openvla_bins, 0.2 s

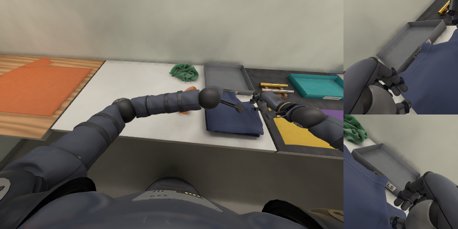R 425 -48 595, -5 22 97, -5 -98 22, 15, tips 15 33 124, 21 63 125, 4 63 125, -12 64 121, -27 66 109. L 211 -63 580, 15 38 92, -45 85 -28, 13, tips 16 -34 123, 21 -62 125, 4 -64 125, -13 -63 121, -28 -66 109. Base. Head 6 54. Camera 563, 0 -58 -81

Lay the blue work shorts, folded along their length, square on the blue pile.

122 111 142 115 126 114 44 128 128 128 128 127 129 128 128 128 128 127 128 129 127 128 130 111 145 128 127 142 41 127 129 128 128 127 128 128 129 128 128 128 128 128 129 128 128 128 128 128 128
